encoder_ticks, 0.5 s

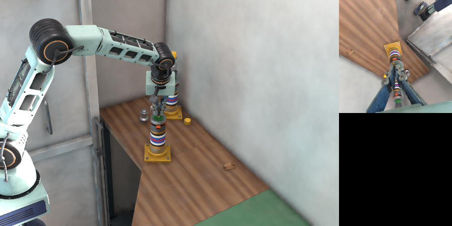R joints 27 22 25 96 10 56 -69, 560 24 242, 16 29 -94, -87 50 1, 4. Torso joints 332. Base. Camera -77 -1026 1092, 45 69 -57, 85 -52 4
2350,2302,2334,3138,2165,2681,1263,4,332,0,0,2048

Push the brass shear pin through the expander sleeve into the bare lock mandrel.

2345,2301,2334,3139,2161,2674,1268,0,332,0,0,2048
